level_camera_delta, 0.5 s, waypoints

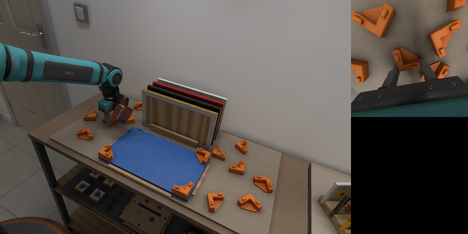R -235 615 817, 0 100 0, 57 0 82, 53. Camera 645, 4 57 82, 100 -8 0

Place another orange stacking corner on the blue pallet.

R488460484500476500490
